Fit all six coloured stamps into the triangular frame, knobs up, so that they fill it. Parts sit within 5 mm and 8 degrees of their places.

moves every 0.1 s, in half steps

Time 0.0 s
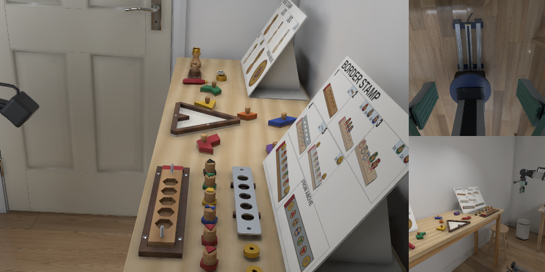C525 R433575359500600500500500400096e409524363

hold
B502500502
B508500508
B516500517
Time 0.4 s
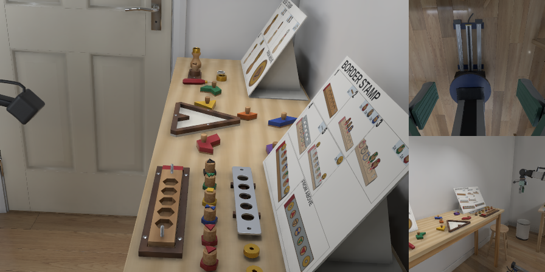C525 R435575361500600500501500400096e410524364

B524499527
B532499535
B540498543
B548496550
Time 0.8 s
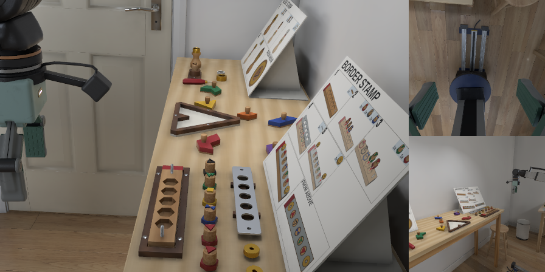C525 R451575379500600500512500401096e424524377

B554494556
B560491562
B564487566
B567483570
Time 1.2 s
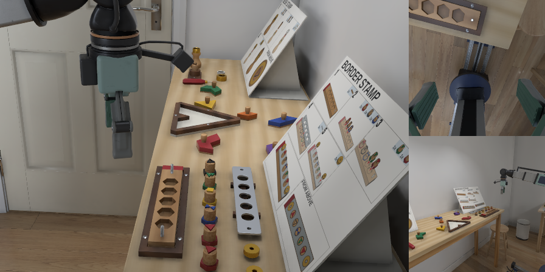C525 R475575408500600500530500404096e447524401

B569480572
B570476574
B568472574
B565469573
